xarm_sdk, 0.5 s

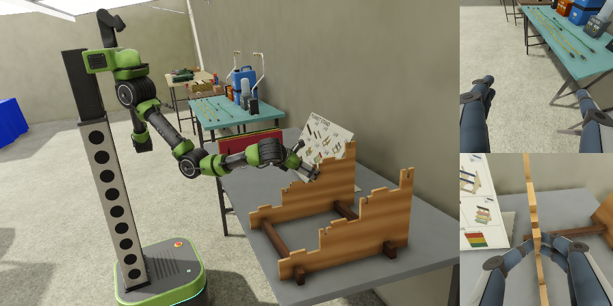R 614 -657 175, 76 -19 -62, -20 -98 5, 2, tips 0 -9 144, 12 10 145, -12 10 145. L 278 649 272, 43 69 -58, 85 -53 0, 126, tips 0 75 145, 12 -74 147, -12 -74 147. Base. Camera -12 -1575 692, 30 89 -35, 93 -36 -12
right.set_servo_cartesian([613.5, -657.2, 174.8, 175.3, -51.6, -8.1])
right.set_gripper_position(16)
right.move_thumb(0.0, -9.3, 144.3)
right.move_index(11.5, 10.2, 145.4)
right.move_middle(-11.5, 10.2, 145.1)
left.set_servo_cartesian([277.7, 648.7, 271.9, 179.8, -54.8, 58.2])
left.set_gripper_position(850)
left.move_thumb(0.0, 75.2, 145.4)
left.move_index(11.5, -74.1, 146.5)
left.move_middle(-11.5, -74.1, 146.5)
base.move(0.0, 0.0, 0.0)

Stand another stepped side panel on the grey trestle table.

right.set_servo_cartesian([613.4, -656.7, 172.0, 174.9, -52.1, -8.1])
right.set_gripper_position(0)
right.move_thumb(0.0, -3.2, 142.2)
right.move_index(11.5, 3.2, 142.4)
right.move_middle(-11.5, 3.2, 142.1)
left.set_servo_cartesian([278.0, 648.5, 272.1, 180.0, -54.8, 58.1])
